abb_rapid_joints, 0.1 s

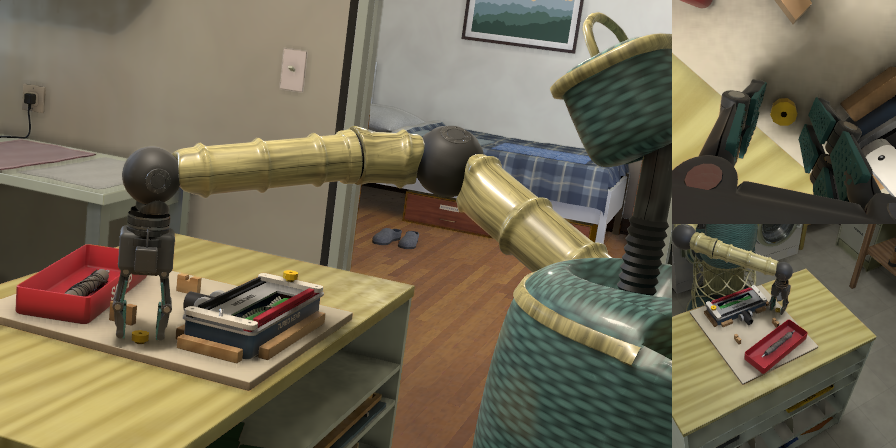R joints 114 5 75 80 -64 -82 -77, 745 209 45, -1 0 -100, -54 -84 0, 46. Torso joints 440. Camera -547 1063 575, 70 -68 -22, -67 -73 11
MoveAbsJ [113.5,4.7,74.6,79.6,-63.8,-82.3,-77.2], vmax, fine, tool0;
g_MoveTo 46.2;
Set_torso [439.8];

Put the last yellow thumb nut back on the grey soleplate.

MoveAbsJ [113.2,4.7,74.2,80.0,-64.1,-81.6,-77.3], vmax, fine, tool0;
